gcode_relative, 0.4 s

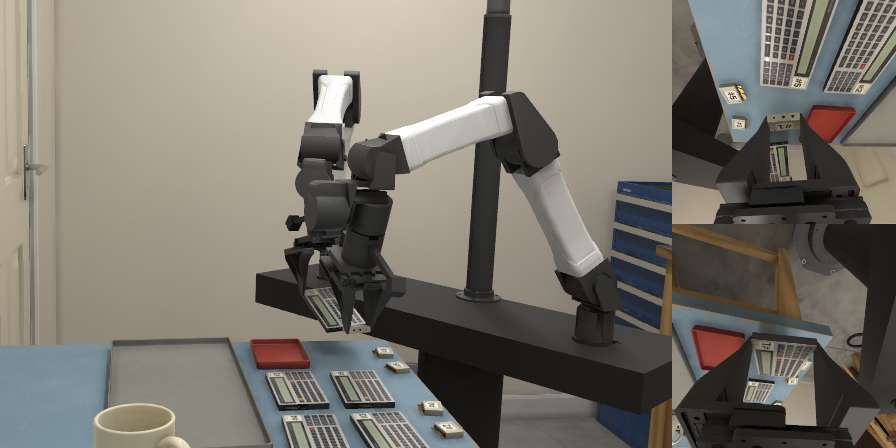R 298 -106 86, 6 26 -96, -91 41 6, 69. L 429 102 85, -13 -33 -93, 92 -39 0, 34. Camera 1361 919 421, -72 -68 -15, -69 73 4

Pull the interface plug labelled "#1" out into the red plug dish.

T1 G91 G1 X0.0 Y0.0 Z0.0 A0.0 B0.0 C0.0 S59.2
T2 G91 G1 X24.4 Y-77.8 Z-26.3 A-5.1 B1.3 C-2.6 S23.8
